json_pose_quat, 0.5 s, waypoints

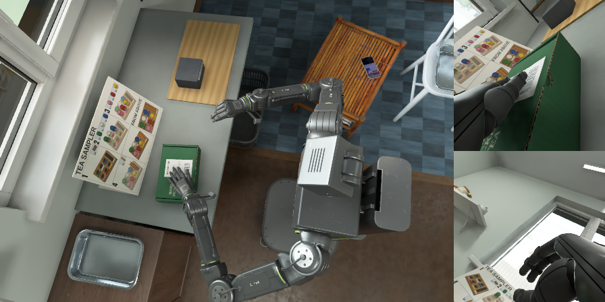R 463 -230 1017, 81 47 -34, 22 30 93, 16, tips 13 25 104, 20 53 105, 5 53 105, -9 34 55, -18 33 49. L 555 22 864, 21 -13 -97, -68 69 -24, 23, tips 46 -87 62, 22 -118 84, 5 -128 87, -15 -119 84, -34 -103 71. Base. Camera 222 199 2095, 15 -27 -95, -98 -19 -10
{"right": {"position": [0.463, -0.230, 1.017], "rotation": [0.324, 0.356, 0.739, 0.472], "gripper": 0.016, "thumb": [0.013, 0.025, 0.104], "index": [0.020, 0.053, 0.105], "middle": [0.005, 0.053, 0.105], "ring": [-0.009, 0.034, 0.055], "little": [-0.018, 0.033, 0.049]}, "left": {"position": [0.555, 0.022, 0.864], "rotation": [0.072, -0.379, 0.917, -0.101], "gripper": 0.023, "thumb": [0.046, -0.087, 0.062], "index": [0.022, -0.118, 0.084], "middle": [0.005, -0.128, 0.087], "ring": [-0.015, -0.119, 0.084], "little": [-0.034, -0.103, 0.071]}, "base": [0.000, 0.000, 0.000]}

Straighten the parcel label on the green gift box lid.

{"right": {"position": [0.465, -0.231, 1.015], "rotation": [0.325, 0.357, 0.738, 0.473]}, "left": {"position": [0.557, 0.024, 0.855], "rotation": [0.060, -0.386, 0.917, -0.078], "gripper": 0.010, "index": [0.020, -0.118, 0.084], "middle": [0.000, -0.120, 0.095], "ring": [-0.015, -0.122, 0.081], "little": [-0.034, -0.103, 0.072]}}
